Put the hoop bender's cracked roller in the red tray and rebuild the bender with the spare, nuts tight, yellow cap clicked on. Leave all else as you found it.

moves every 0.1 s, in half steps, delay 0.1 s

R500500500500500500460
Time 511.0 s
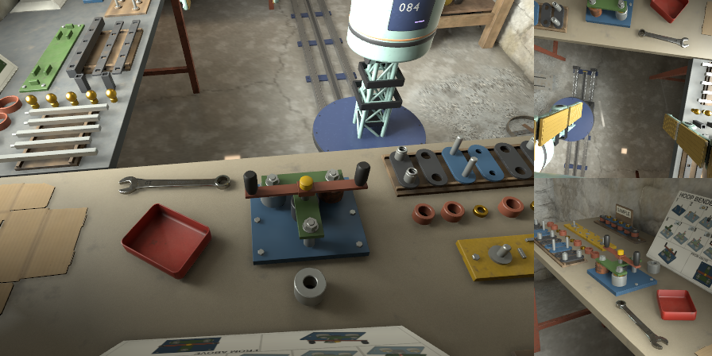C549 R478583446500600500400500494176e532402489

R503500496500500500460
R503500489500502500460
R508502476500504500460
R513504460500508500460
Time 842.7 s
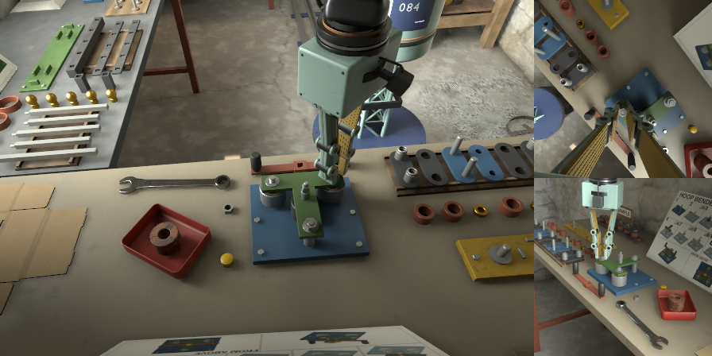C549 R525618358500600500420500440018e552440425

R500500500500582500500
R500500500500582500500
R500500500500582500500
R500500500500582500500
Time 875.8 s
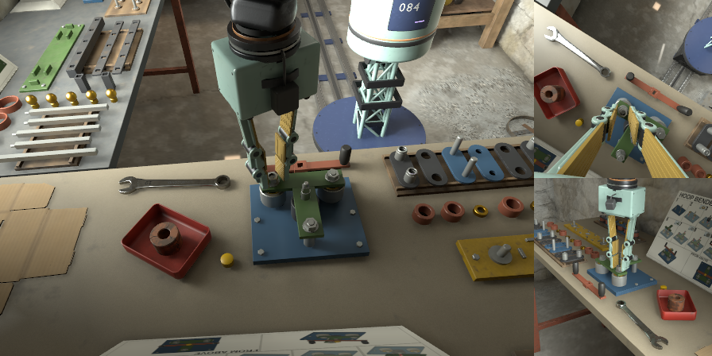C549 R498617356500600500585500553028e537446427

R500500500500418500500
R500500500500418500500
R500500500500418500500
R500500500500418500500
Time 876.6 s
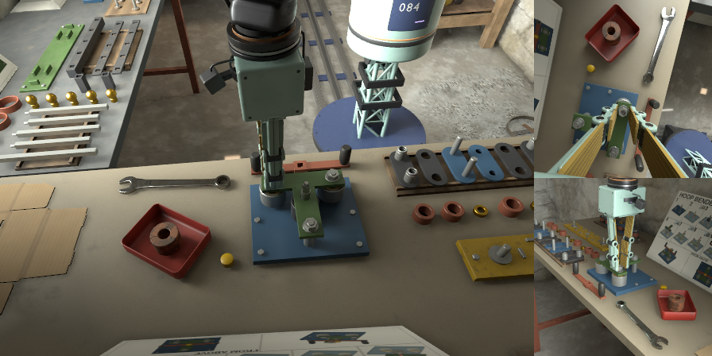C549 R498617356500600501478499598028e537446427

R500500500500418500500
R500500500500418500500
R500500500500418500500
R500500500500418500500
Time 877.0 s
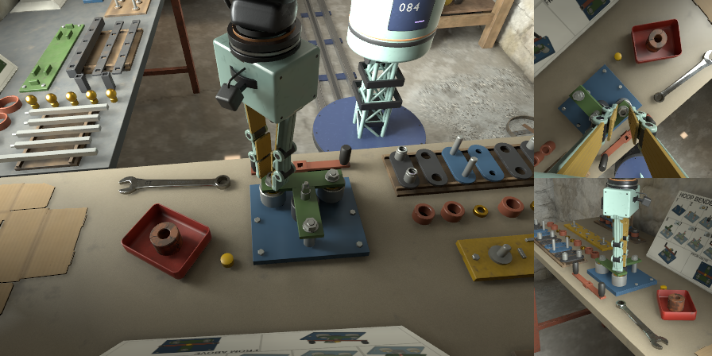C549 R498617356500600500426500567028e537446427

R500500500500418500500
R500500500500418500500
R500500500500418500500
R500500500500418500500
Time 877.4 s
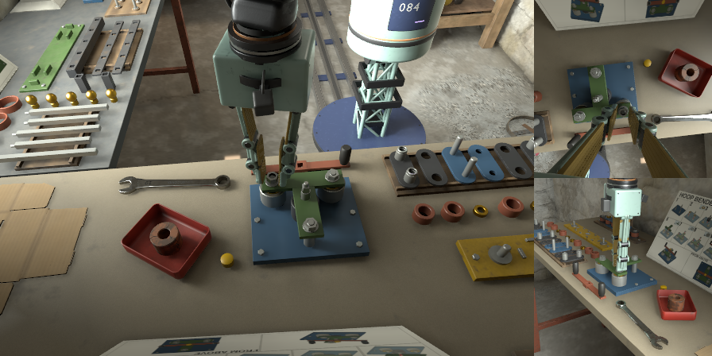C549 R498617356500600500401500511028e537446427

R500498500500418500500
R500500500500418500500
R500502500502420499500
R500500500502420499500
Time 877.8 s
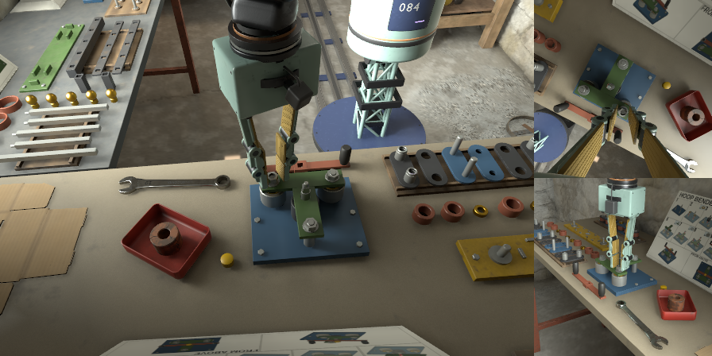C549 R498617356500600500416500445028e537446427

R500500500499418498500
R500500500499418498500
R498500501500418500500
R500500500500418500500
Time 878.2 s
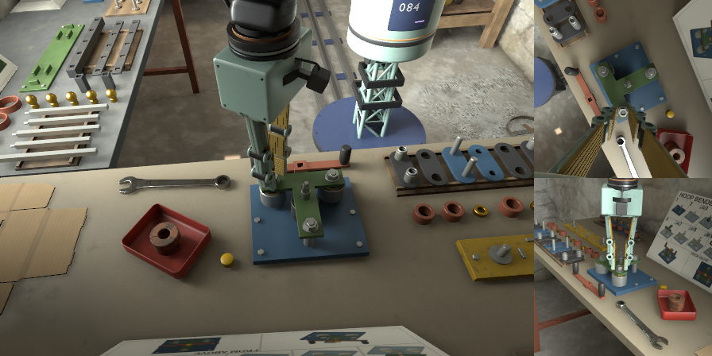C549 R498617356500600500456501410028e537446427

R500500500500418500500
R500500500500428500472
R500500500500456500500
R500500500500484500500
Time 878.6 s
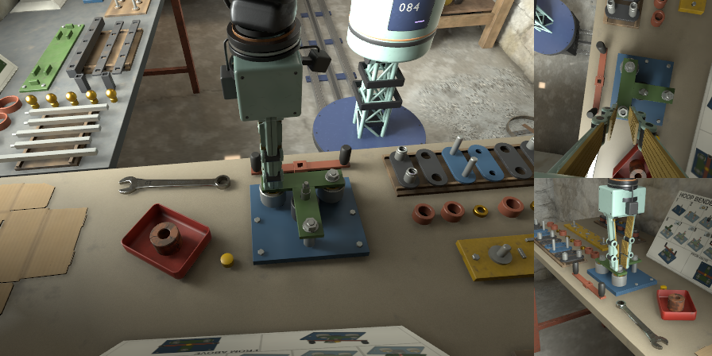C549 R498617356500600501518501402028e537446427

hold
hold
hold
hold
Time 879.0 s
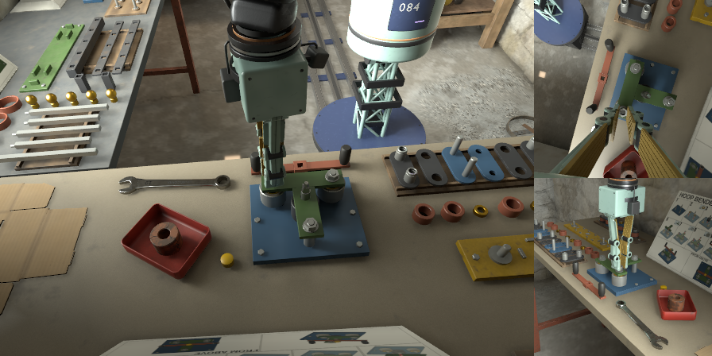C549 R498617356500600501521501402018e537446427

R500500500500534500500
R500500500500568500500
R500500500500582500500
R500500500500582500500
